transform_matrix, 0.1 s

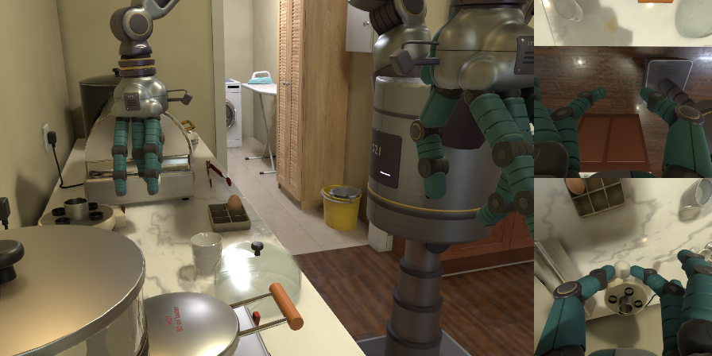R 774 -86 1079, -5 1 -100, 32 95 -1, 31, tips 0 -32 231, 37 125 232, 0 27 234, -37 125 232. L 397 574 1200, 0 0 -100, 0 -100 0, 75, tips 0 53 232, 37 -164 206, 0 -50 235, -37 -164 206. Camera 813 1043 1400, -28 -91 -30, -96 29 0
right matrix: -0.945 0.321 -0.054 0.774 0.321 0.947 0.012 -0.086 0.055 -0.006 -0.998 1.079; gripper: 0.031; thumb: 0.000 -0.032 0.231; index: 0.037 0.125 0.232; middle: 0.000 0.027 0.234; ring: -0.037 0.125 0.232
left matrix: 1.000 0.000 0.000 0.397 0.000 -1.000 0.000 0.574 0.000 0.000 -1.000 1.200; gripper: 0.075; thumb: 0.000 0.053 0.232; index: 0.037 -0.164 0.206; middle: 0.000 -0.050 0.235; ring: -0.037 -0.164 0.206

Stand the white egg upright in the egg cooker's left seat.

right matrix: -0.938 0.346 -0.028 0.834 0.346 0.938 0.013 -0.098 0.031 0.002 -1.000 1.078; gripper: 0.016; thumb: 0.000 -0.021 0.228; index: 0.037 0.124 0.232; middle: 0.000 0.013 0.229; ring: -0.037 0.124 0.232
left matrix: 1.000 0.000 -0.002 0.398 0.000 -1.000 -0.002 0.574 -0.002 0.002 -1.000 1.199; middle: 0.000 -0.050 0.234
